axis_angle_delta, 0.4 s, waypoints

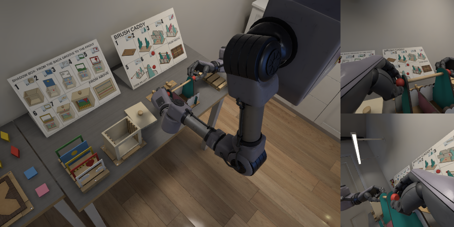R 402 -77 963, -27 95 -16, 84 31 45, 16, tips 15 31 124, 22 61 126, 5 61 125, -11 41 59, -27 38 54. L 404 109 963, 39 -62 -68, -87 0 -50, 15, tips 15 -32 124, 22 -64 125, 5 -60 125, -12 -43 56, -28 -40 51. Base. Camera -137 674 1828, 41 -46 -79, -70 -72 5

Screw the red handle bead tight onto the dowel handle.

right position: -0.1 0.1 -0.2; rotation: 0.04 1.00 0.00 50.4; gripper: 0.1; thumb: 0.1 1.4 -0.4; index: -0.1 -0.9 -0.3; middle: 0.0 -0.7 -0.3; ring: 0.0 0.1 -0.3; little: 0.0 0.1 -0.2
left position: 0.0 0.0 0.0; rotation: -0.11 -0.59 0.80 0.1; gripper: 0.0; thumb: 0.5 -2.3 -0.9; index: -0.2 2.0 -0.8; middle: 0.0 0.3 -0.1; ring: 0.0 0.1 0.1; little: 0.0 0.1 0.1
base: 0.0 0.0 0.0
